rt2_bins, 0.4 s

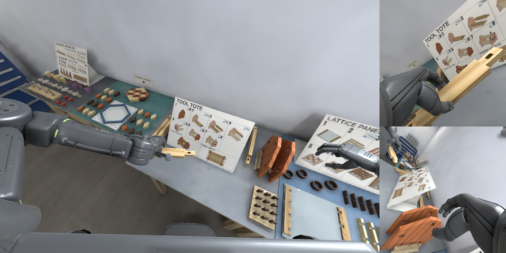R 354 -469 294, 30 19 -93, 79 49 35, 32, tips 12 17 105, 20 62 105, 5 62 105, -8 34 55, -18 33 50. L 422 130 207, 1 0 -100, -100 6 -1, 32, tips 13 -16 104, 19 -61 105, 5 -60 105, -8 -34 49, -17 -32 45. Base. Camera 128 -1 740, 63 1 -78, 2 -100 0

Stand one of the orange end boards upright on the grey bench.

0 168 154 124 110 154 178 151 128 128 128 128 128 128 128 128 128 128 128 128 128 128 128 128 128 128 128 128 128 200 128 128 128 128 128 128 128 128 128 128 128 128 128 128 128 128 128 128
